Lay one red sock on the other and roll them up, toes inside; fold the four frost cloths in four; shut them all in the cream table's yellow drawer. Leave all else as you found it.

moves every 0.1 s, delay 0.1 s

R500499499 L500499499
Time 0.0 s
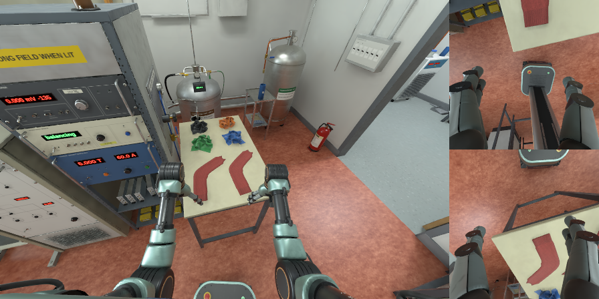C546 R547679331500600500400500503126t500425646i512574647m488574647e545630251 L452669325500600500600500496126t500575645i512426647m488426647e451632248 E502545

E492498
E471494
E439487
E405480
E376473
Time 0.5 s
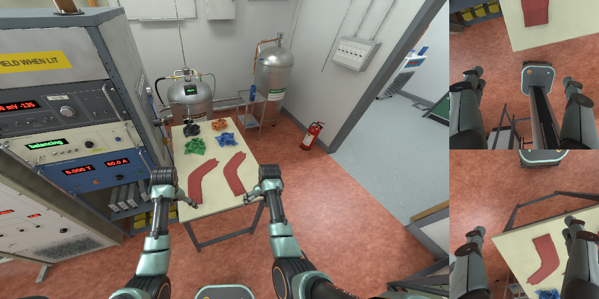C545 R537680334500600500400500494126t500425646i512574647m488574647e543631255 L443670320500600500600500506126t500575645i512426647m488426647e449633243 E497544

E355469
E345467
E345467
E358469
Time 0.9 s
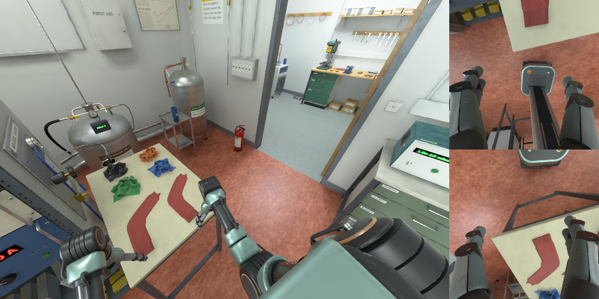C538 R474683337500600500418500443126t500425646i512574647m488574647e520634273 L402673276500600500582500557126t500575645i512426647m488426647e447636214 E465538

E382475
E415482
hold
hold
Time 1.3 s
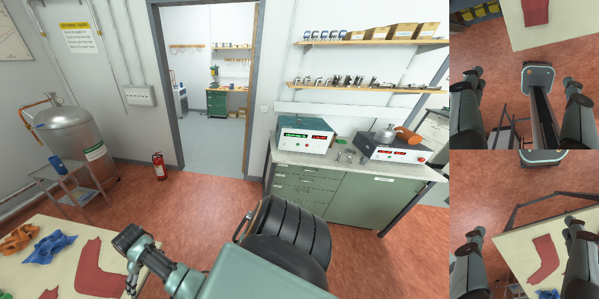C531 R419686308500600500458500409126t500425646i512574647m488574647e491637276 L388676219500600500542500591126t500575645i512426647m488426647e458639188 E435531

hold
hold
hold
hold
hold
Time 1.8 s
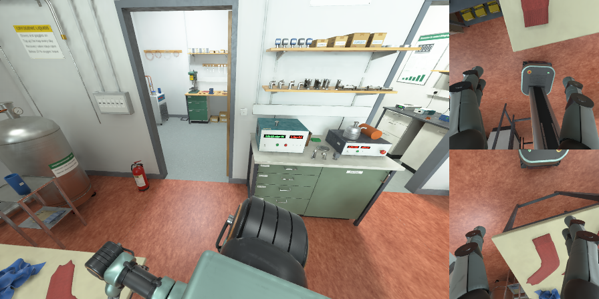C530 R412687301500600500466500406126t500425646i512574647m488574647e487637276 L388677210500600500534500594126t500575645i512426647m488426647e461639185 E430530

E502500
E512499
E531499
E555498
E580497
E605496
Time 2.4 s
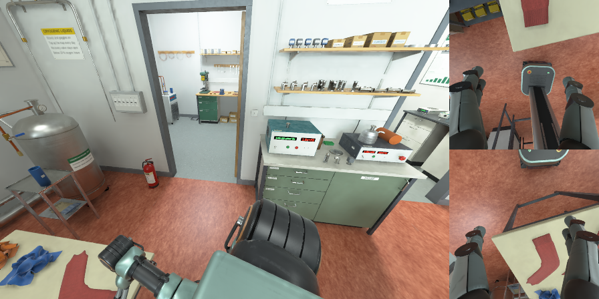C530 R420687309500600500457500410126t500425646i512574647m488574647e492637276 L388677220500600500543500590126t500575645i512426647m488426647e458640189 E436530

E627496
E646495
E663495
E676494
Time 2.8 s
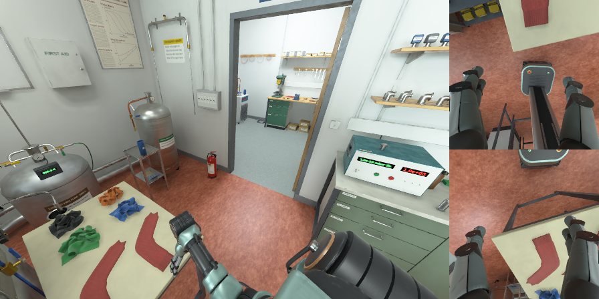C529 R469687335500600500420500440126t500425646i512574647m488574647e518638273 L399677272500600500580500560126t500575645i512426647m488426647e447640211 E463529

E684494
E689494
E691494
E688494
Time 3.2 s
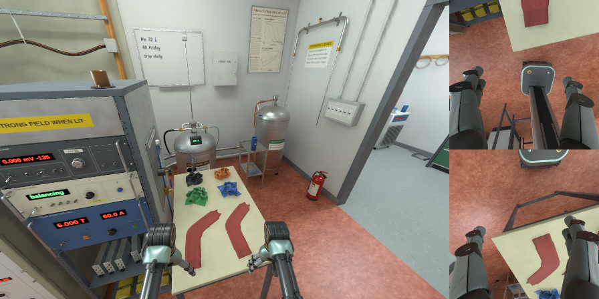C528 R553688325500600500400500510126t500425646i512574647m488574647e547639246 L459678325500600500600500490126t500575645i512426647m488426647e453641249 E506528

E680494
E667495
E651495
E632496
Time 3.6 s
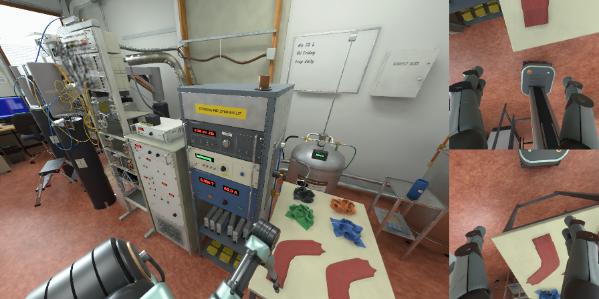C527 R609688259500600500435500576126t500425646i512574647m488574647e550639206 L541679324500600500565500424126t500575645i512426647m488426647e484641273 E549526

E610497
E586497
E559498
E534499
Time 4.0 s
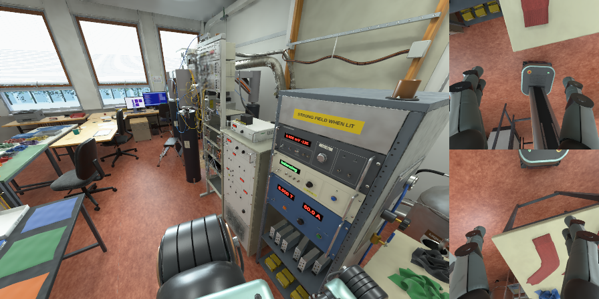C526 R613689200500600500479500598126t500425646i512574647m488574647e536640183 L585679291500600500520500402126t500575645i512426647m488426647e510642273 E578525

hold
hold
hold
hold
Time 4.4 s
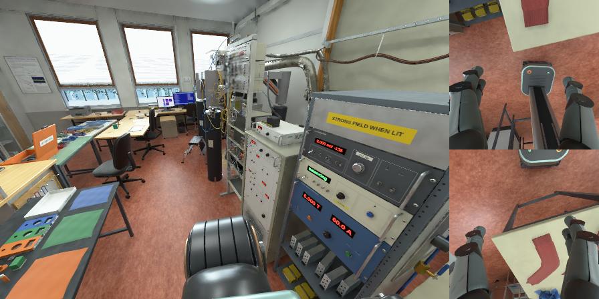C525 R610689187500600500491500600126t500425646i512574647m488574647e531640179 L592679280500600500509500400126t500575645i512426647m488426647e516642271 E585525

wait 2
E497500
E483504
E458509
E426517
E394523
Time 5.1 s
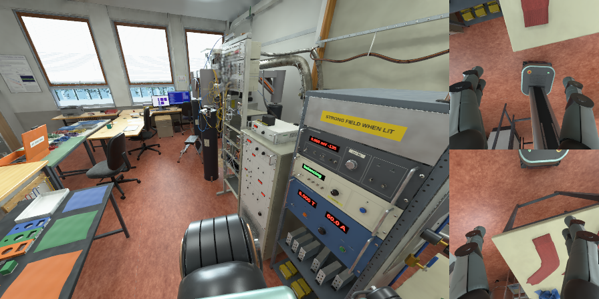C526 R612689193500600500486500599126t500425646i512574647m488574647e533639180 L589679285500600500514500401126t500575645i512426647m488426647e513642272 E582526

E368529
E348534
E336537
E332537
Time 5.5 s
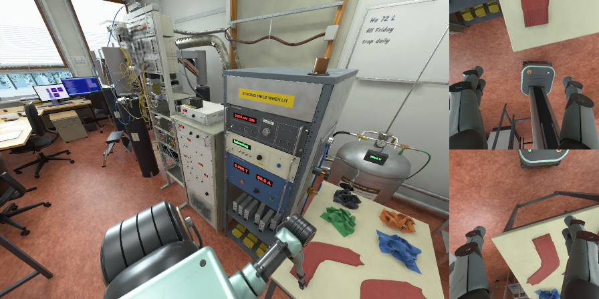C532 R612686250500600500441500581126t500425646i512574647m488574647e549636202 L549676321500600500559500419126t500575645i512426647m488426647e488639274 E554532

E337536
E353533
E376528
E404521
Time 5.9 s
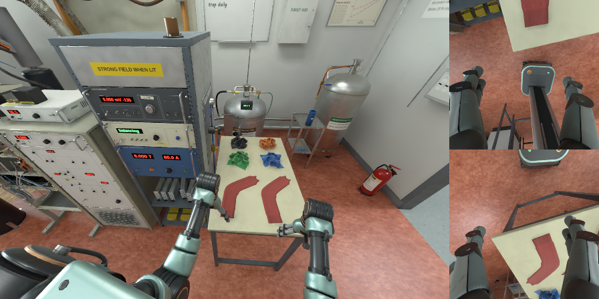C541 R569682316500600500403500526126t500425646i512574647m488574647e550632239 L476672332500600500597500474126t500575645i512426647m488426647e458634257 E515541

E438513
hold
hold
hold
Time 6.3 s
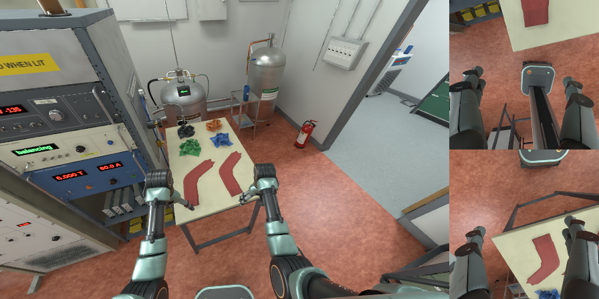C545 R535680335500600500400500492126t500425646i512574647m488574647e542630256 L442670319500600500600500507126t500575645i512426647m488426647e449632242 E496545

hold
hold
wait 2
B500498501
B500494504
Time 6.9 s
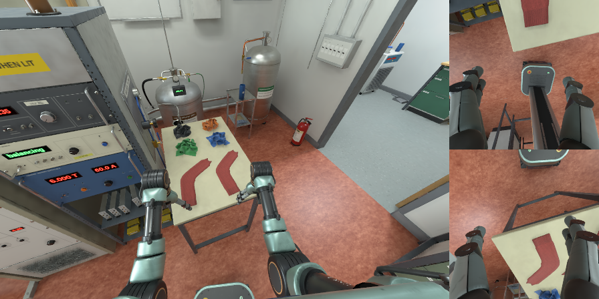C545 R533680336500600500400500491126t500425646i512574647m488574647e542630257 L440670318500600500600500509126t500575645i512426647m488426647e449632242 E495545

B500487509
B501480514
B501473518
B501468522
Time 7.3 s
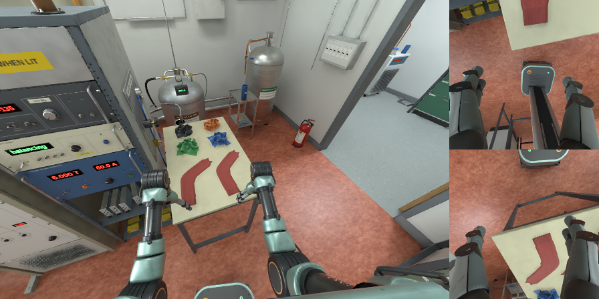C545 R534679336500600500400500491126t500425646i512574647m488574647e542630257 L441670318501600500600499509126t500575645i512426647m488426647e449632242 E495545

B501462526
B502457530
B502451534
B502446538
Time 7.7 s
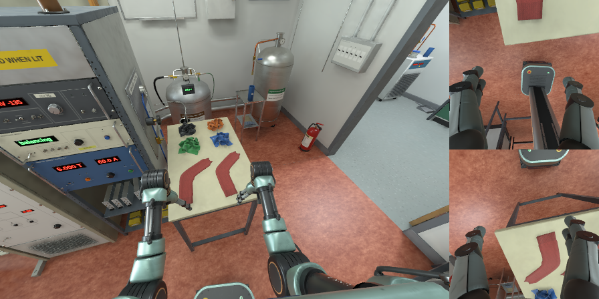C545 R534679336500600500400500491126t500425646i512574647m488574647e540630256 L441670318501600500600499509126t500575645i512426647m488426647e447632242 E495545

B502443540
B503437543
B504435545
B504430548
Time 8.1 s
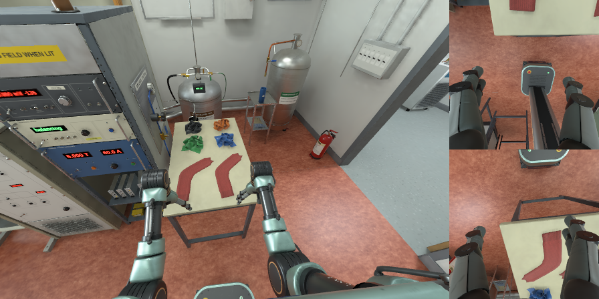C545 R533679336500600500400500491126t500425646i512574647m488574647e539630256 L440670318501600500600499509126t500575645i512426647m488426647e446632243 E495545

B504428550
B504426551
B505424553
B505423553
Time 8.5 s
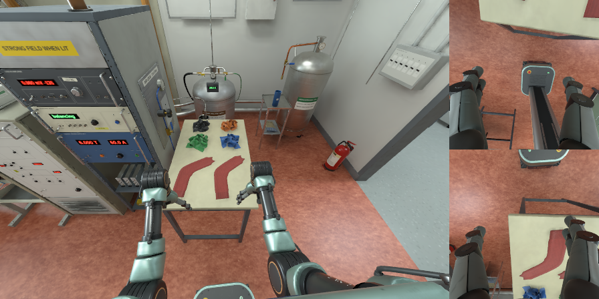C545 R533680336500600500400500491126t500425646i512574647m488574647e539630256 L440670318500600500600500509126t500575645i512426647m488426647e446632243 E495545

B505421554
B504423553
B504424553
B504424553
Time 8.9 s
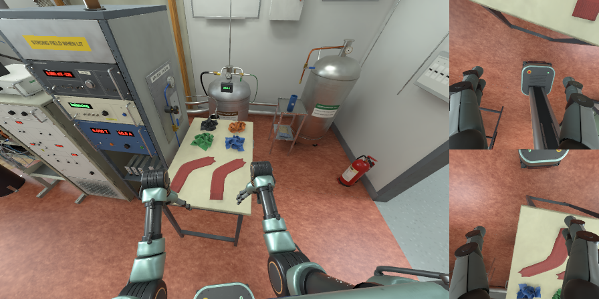C545 R533680336500600500400500491126t500425646i512574647m488574647e538630256 L440670318500600500600500509126t500575645i512426647m488426647e445632243 E495545

B505426552
B504428550
B504429549
B504432547
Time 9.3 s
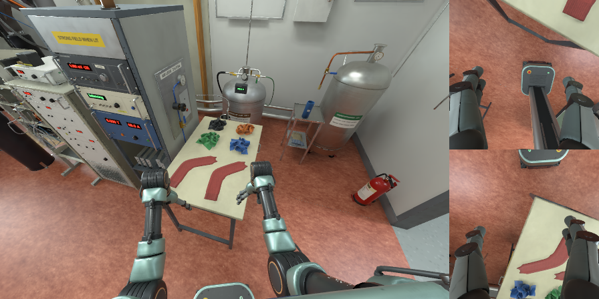C545 R533680336500600500400500491126t500425646i512574647m488574647e539630256 L440670318500600500600500509126t500575645i512426647m488426647e445632243 E495545

B504435545
B503439542
B502443540
B502450535
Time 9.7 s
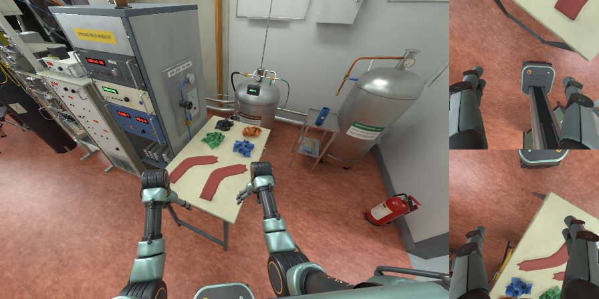C545 R533680336500600500400500491126t500425646i512574647m488574647e539630256 L440670318500600500600500509126t500575645i512426647m488426647e446632242 E495545

B502454532
B502459528
B501466524
B501471521
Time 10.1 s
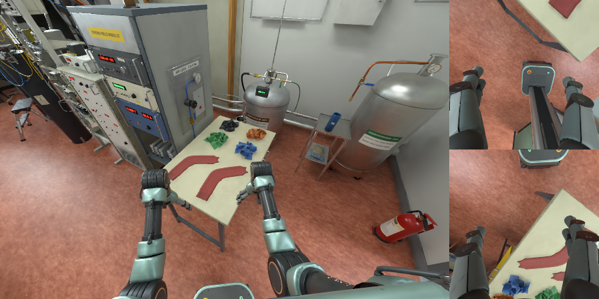C545 R533680336500600500400500491126t500425646i512574647m488574647e539630256 L440669318500600500600500509126t500575645i512426647m488426647e446632242 E495545

B500477516
B500483511
B500489507
hold
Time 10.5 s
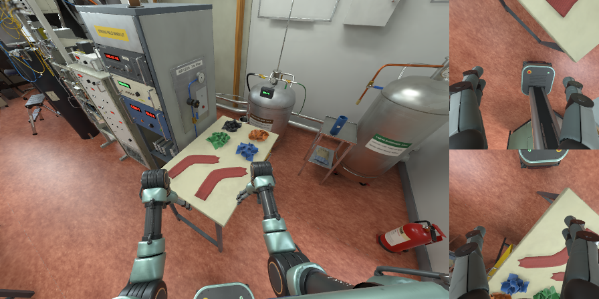C545 R533680336500600500400500491126t500425646i512574647m488574647e541630257 L440669318500600500600500509126t500575645i512426647m488426647e448632242 E495545

B500496503
B500492506
B500484511
B500478515
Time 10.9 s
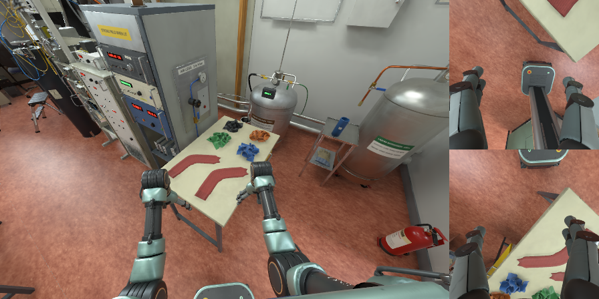C545 R534679336500600500400500491126t500425646i512574647m488574647e543630257 L441670318501600500600499509126t500575645i512426647m488426647e450632242 E495545

B499471519
B499466522
B500459527
B501455530
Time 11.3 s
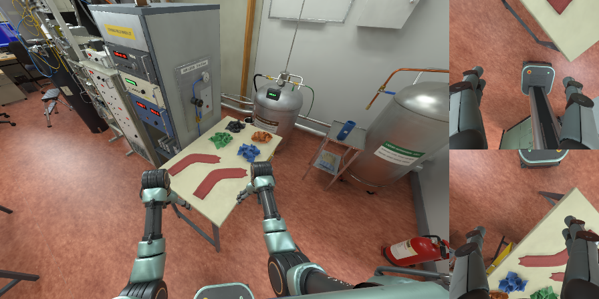C545 R533680336500600500400500491126t500425646i512574647m488574647e540630256 L441670318501600500600500509126t500575645i512426647m488426647e448632242 E495545

B501449534
B500445537
B501440541
B501437543
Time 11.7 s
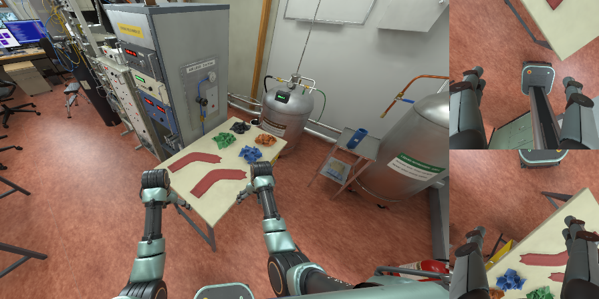C545 R534680336500600500400500491126t500425646i512574647m488574647e540630256 L441670318501600500600499509126t500575645i512426647m488426647e447632242 E495545

B501433545
B501430547
B502427550
B502425551
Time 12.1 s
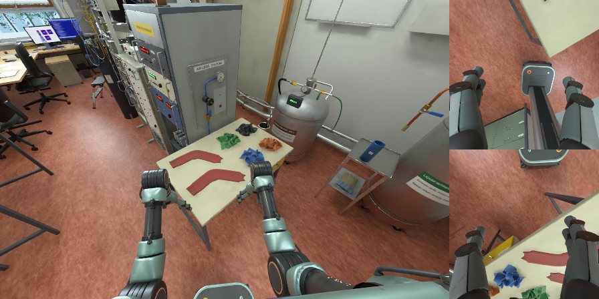C545 R533679336500600500400500491126t500425646i512574647m488574647e539630256 L441670318501600500600499509126t500575645i512426647m488426647e446632243 E495545

B502424551
B502423552
B502423552
B502422552
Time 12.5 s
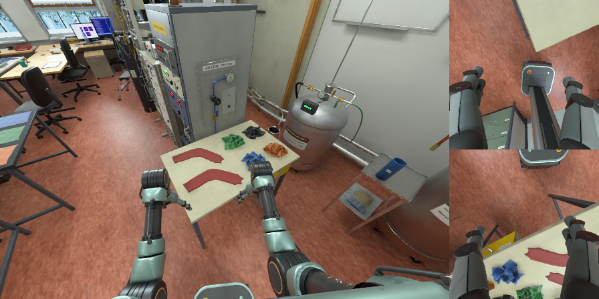C545 R533680336500600500400500491126t500425646i512574647m488574647e538630256 L440669318500600500600500509126t500575645i512426647m488426647e445632243 E495545

B502421553
B502422553
B502424552
B502426550
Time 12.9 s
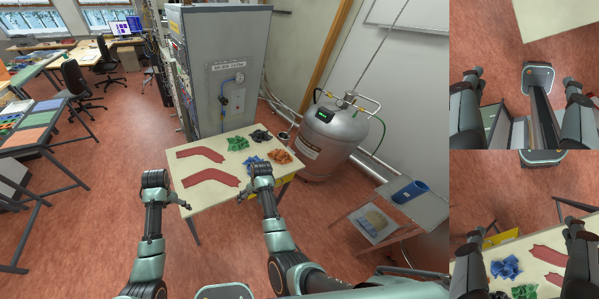C545 R533680336500600500400500491126t500425646i512574647m488574647e539630256 L440670318500600500600500509126t500575645i512426647m488426647e445632243 E495545

B502428548
B501431546
B501435544
B501440541
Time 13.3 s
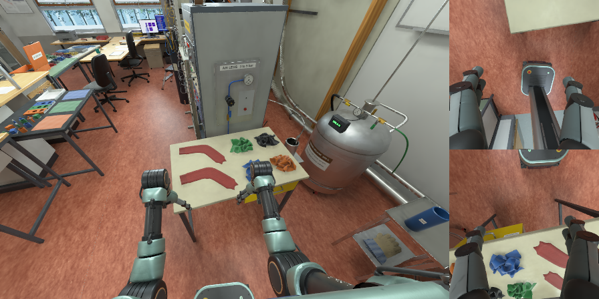C545 R533680336500600500400500491126t500425646i512574647m488574647e539630256 L440670318500600500600500509126t500575645i512426647m488426647e446632242 E495545

B501445538
B500449535
B500454531
B500459527
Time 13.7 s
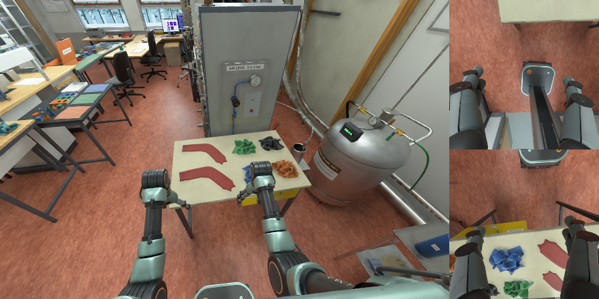C545 R533680336500600500400500491126t500425646i512574647m488574647e539630256 L440670318500600500600500509126t500575645i512426647m488426647e446632242 E495545

B500466523
B500471520
B500478515
B500483511
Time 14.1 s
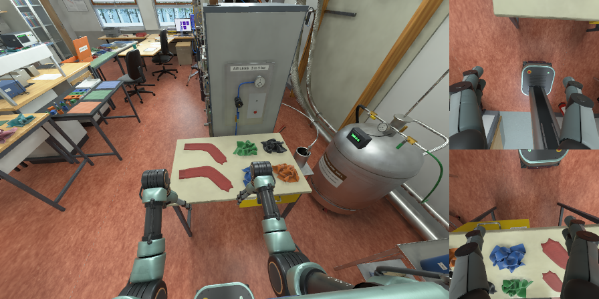C545 R533680336500600500400500491126t500425646i512574647m488574647e540630257 L440669318500600500600500509126t500575645i512426647m488426647e447632242 E495545

B500490507
hold
hold
hold
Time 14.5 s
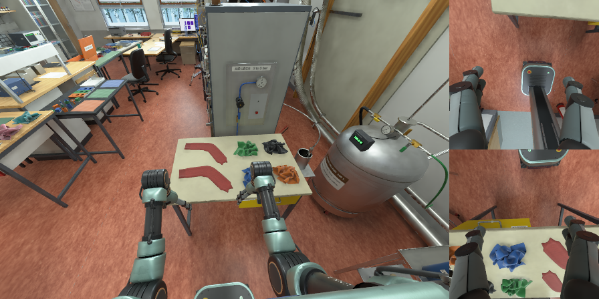C545 R533680336500600500400500491126t500425646i512574647m488574647e541630257 L440669318500600500600500509126t500575645i512426647m488426647e448632242 E495545

hold
hold
hold
hold
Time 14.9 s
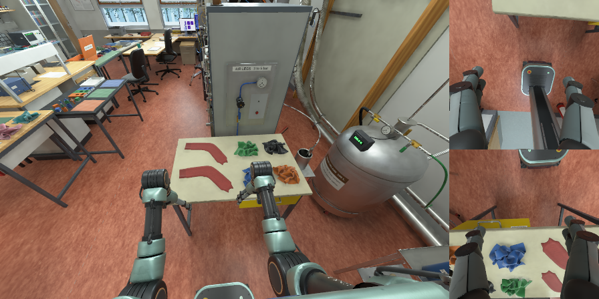C545 R533680336500600500400500491126t500425646i512574647m488574647e542630257 L440670318500600500600500509126t500575645i512426647m488426647e449632242 E495545

B504500500
B511500500
B519501501
B527501501
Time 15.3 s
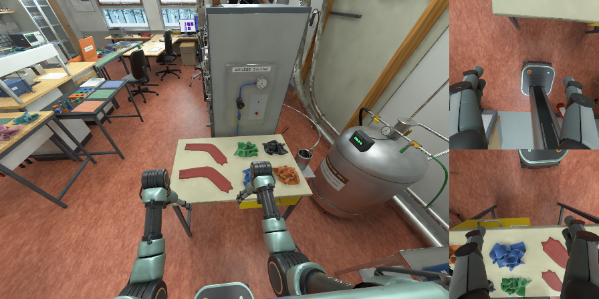C545 R533679337500600500400500491126t500425646i512574647m488574647e542630258 L440669319500600500600500509126t500575645i512426647m488426647e449633243 E495545

B534501502
B541501502
B546501502
B552501502
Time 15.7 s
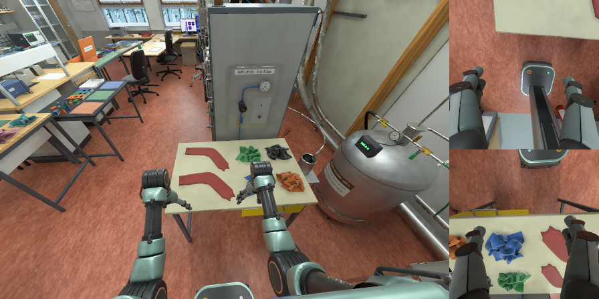C545 R533680336500600500400500491126t500425646i512574647m488574647e542630255 L440670318500600500600500509126t500575645i512426647m488426647e449632240 E495545

B557501502
B560502503
B564502503
B568502503
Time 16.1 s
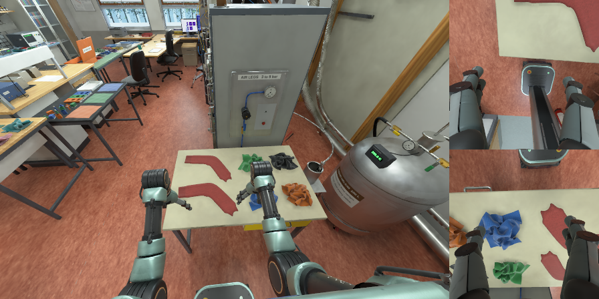C545 R533680336500600500400500491126t500425646i512574647m488574647e542630254 L440670318500600500600500509126t500575645i512426647m488426647e449632239 E495545

B570502503
B570502503
B570502503
B569502502
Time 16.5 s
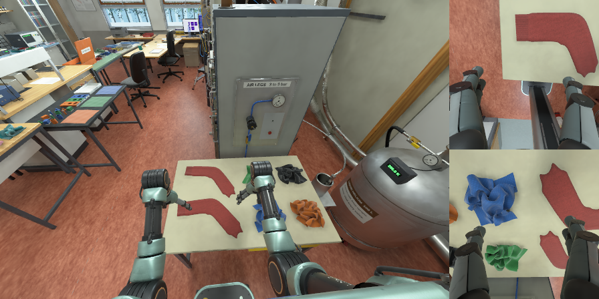C545 R533680336500600500400500491126t500425646i512574647m488574647e542630253 L440670318500600500600500509126t500575645i512426647m488426647e449632238 E495545

B568502503
B564501503
B562501503
B557501502
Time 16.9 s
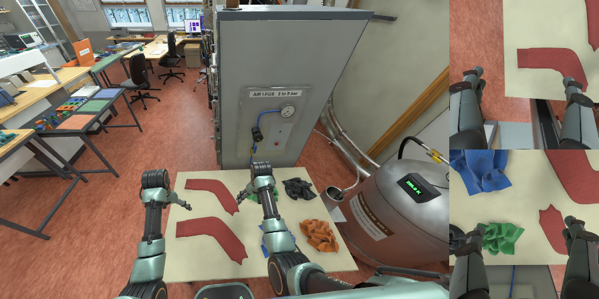C545 R533680335500600500400500491126t500425646i512574647m488574647e542630253 L440670318500600500600500509126t500575645i512426647m488426647e449632238 E495545

B553502502
B546502502
B541501502
B535501501
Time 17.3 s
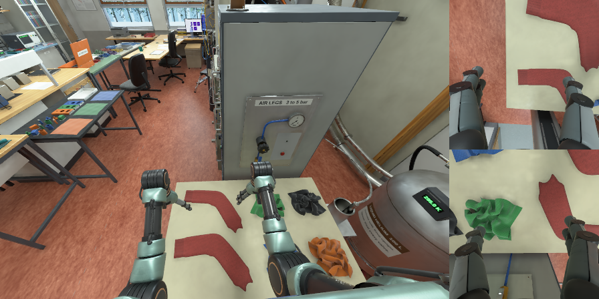C546 R533680335500600500400500491126t500425646i512574647m488574647e542630253 L440670317500600500600500509126t500575645i512426647m488426647e449632238 E495545

B527501501
B520501501
B512500501
hold
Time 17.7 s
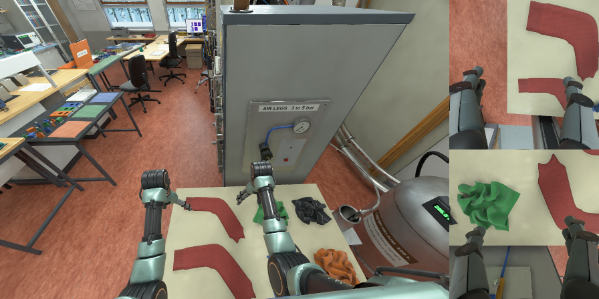C546 R533680335500600500400500491126t500425646i512574647m488574647e542630255 L440670317500600500600500509126t500575645i512426647m488426647e449632240 E495545

hold
B500500500
R500501499 L500502499
R500509501e501508503 L500509501e499509503
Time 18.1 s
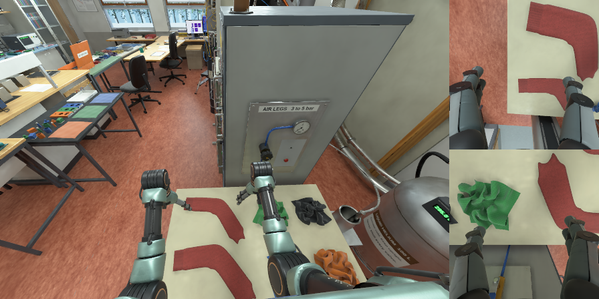C545 R533679336500600500400500491126t500425646i512574647m488574647e541630257 L440669318500600500600500509126t500575645i512426647m488426647e449633242 E495545

R500519502e500518502 L500518502e499518502
R500525500e500524501 L500524500e500524501
R500526499e501523500 L500527499e499523499
R500523497e501522500 L500524497e499522500
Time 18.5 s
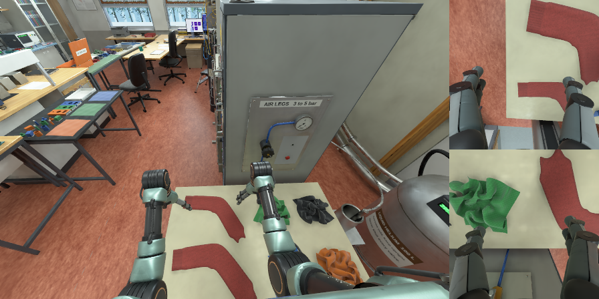C545 R533681336500600500400500491126t500425646i512574647m488574647e542629257 L440671318500600500600500509126t500575645i512426647m488426647e449631241 E495545

R500521497e500522501 L500521498e499522501
R500517499e500522502 L500517499e500522502
R500512500e499518502 L500512500e500518503
hold
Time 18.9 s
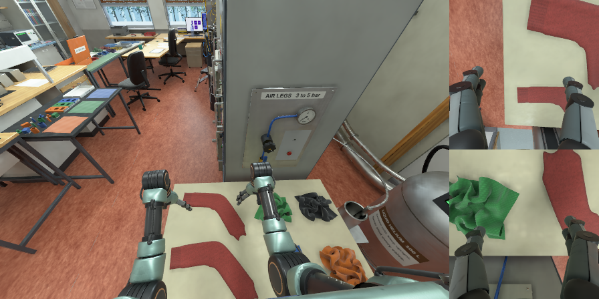C545 R533680336500600500400500491126t500425646i512574647m488574647e542629257 L440671318500600500600500509126t500575645i512426647m488426647e449631242 E495545

hold
hold
hold
hold
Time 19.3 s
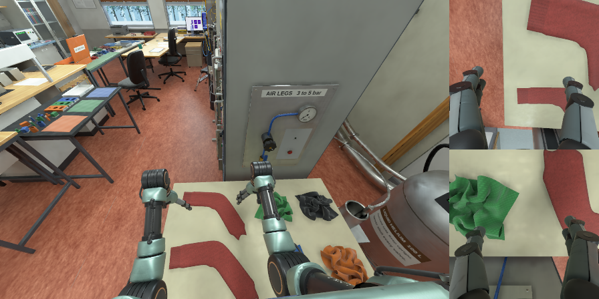C545 R533679336500600500400500491126t500425646i512574647m488574647e542630257 L440670318500600500600500509126t500575645i512426647m488426647e449632242 E495545

E501507
L500499499 E502529
E503558
E504579
